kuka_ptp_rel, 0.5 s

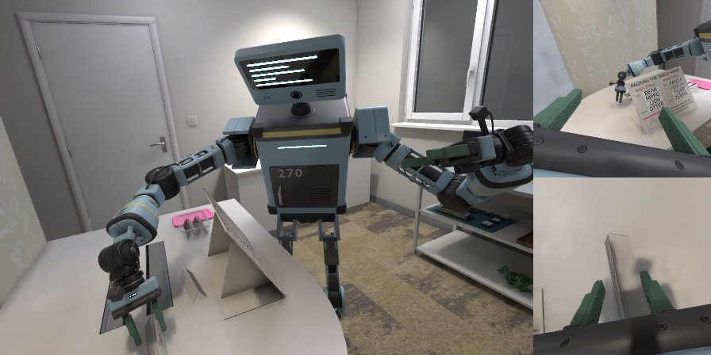R joints 94 49 -88 60 -71 54 -35, 630 -374 43, 26 39 -89, 61 -78 -16, 51. L joints 56 48 4 105 -50 80 -67, 459 275 422, 13 -99 -7, -92 -9 -39, 110. Torso joints 426. Base. Camera 1080 43 580, -94 -18 -29, -17 98 -8

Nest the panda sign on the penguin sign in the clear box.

R: PTP_REL {A1 -2.43, A2 -3.66, A3 0.79, A4 -5.90, A5 1.16, A6 -0.88, A7 -3.46}
L: PTP_REL {A1 0.31, A2 -0.10, A3 -0.33, A4 -0.28, A5 -0.14, A6 0.03, A7 -0.04}
